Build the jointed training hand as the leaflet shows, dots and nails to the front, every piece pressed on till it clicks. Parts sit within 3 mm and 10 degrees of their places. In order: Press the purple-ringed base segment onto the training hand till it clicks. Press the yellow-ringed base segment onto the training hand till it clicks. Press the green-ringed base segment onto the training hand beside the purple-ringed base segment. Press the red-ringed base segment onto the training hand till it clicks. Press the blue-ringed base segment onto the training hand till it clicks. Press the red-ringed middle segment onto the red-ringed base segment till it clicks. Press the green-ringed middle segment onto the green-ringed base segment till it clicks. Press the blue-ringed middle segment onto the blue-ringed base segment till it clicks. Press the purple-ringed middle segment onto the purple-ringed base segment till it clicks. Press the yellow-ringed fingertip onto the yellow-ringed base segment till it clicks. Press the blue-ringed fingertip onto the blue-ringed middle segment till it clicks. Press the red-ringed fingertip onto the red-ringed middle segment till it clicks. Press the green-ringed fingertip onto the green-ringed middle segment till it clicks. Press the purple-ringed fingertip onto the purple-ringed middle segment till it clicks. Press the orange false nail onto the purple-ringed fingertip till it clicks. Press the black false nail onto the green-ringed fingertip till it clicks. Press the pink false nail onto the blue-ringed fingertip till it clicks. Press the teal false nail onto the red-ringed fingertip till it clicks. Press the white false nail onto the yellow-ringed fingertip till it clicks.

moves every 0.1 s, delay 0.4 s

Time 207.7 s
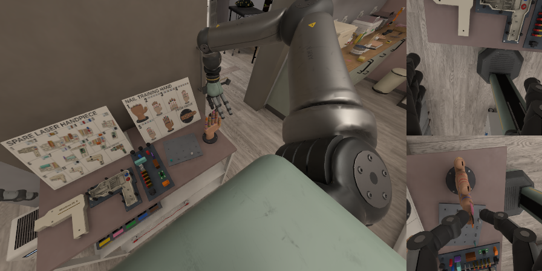C554 R514622386510598486554483418012t500484645i523602629m500514647r477601630e559525350 L376590259501600500582500557126t500576645i523426647m500426647r477426647e384494188 E465553

Rt500504500m500495500
Rt500504500m500495500
Rt500504500m500495500
Rt500504500m500496500
R500502499t500504500m500497500
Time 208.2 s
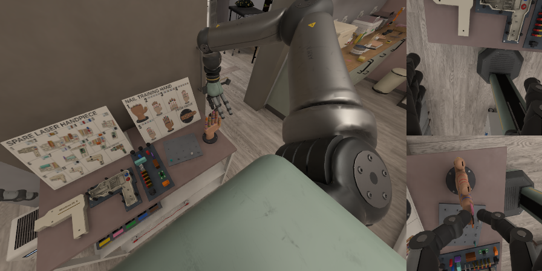C554 R514622386510598486554483418005t500487645i523603629m500510647r477601631e559525350 L376590259501600500582500557126t500576645i523426647m500426647r477426647e384494188 E465553

R500505499t500502499m500495498r500501499
R501507499t500505497i500496503m500490495r500499500
R501508498t500504498i500495504r500499501
R501508499i500495504m500491496r500499501
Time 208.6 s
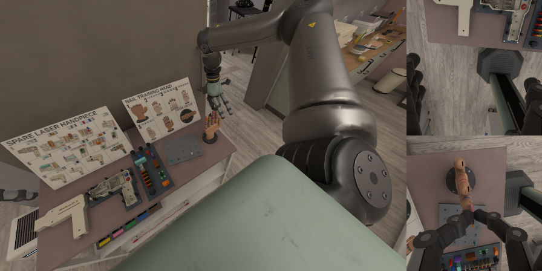C554 R514623386510598486554483418000t500491645i523603629m500506647r477601631e559525350 L376590259501600500582500557126t500576645i523426647m500426647r477426647e384494188 E465553

R502508499
Ri500497502
Ri500497502m500489496r500499500
Rt500504499i500497502m500487495r500499501
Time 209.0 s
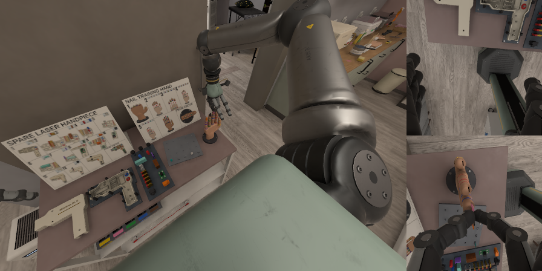C553 R513624386510599486554483418000t500493644i523599632m500506646r477598633e558526351 L376590259501600500582499557126t500576645i523426647m500426647r477426647e384494188 E465553

Rt500505498i500498502m500486494r500499501
R502506499t500504499m500489496r500497502
R502504499t500501500i500501500m500496499r500498501
R502502499t500499500i500501499m500501500r500501499
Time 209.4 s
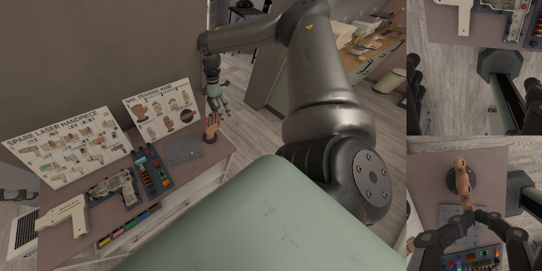C553 R513624386510599486554483418000t500493643i523595635m500506646r477598633e558526351 L376590260501600500582499557126t500576645i523426647m500426647r477426647e384494189 E465553

R502501499
R502500499t500498500m500501500
hold
Rt500496500m500502500
Rt500492501i500503498m500506500r500501499
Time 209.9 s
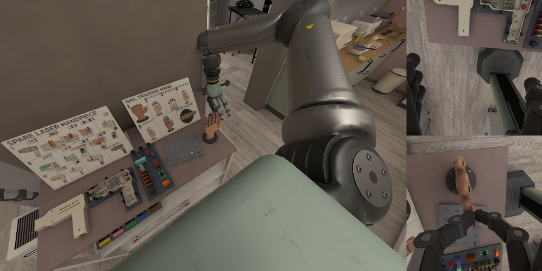C553 R513624386510599486554483418000t500493643i523595635m500507646r477596635e558526351 L376590260501600500582499557126t500576645i523426647m500426647r477426647e384494188 E465553

Rt500491501i500505496m500507500r500503498
Rt500495501i500505496m500504500r500504497
Rt500498501i500504496
R500498499i500503498
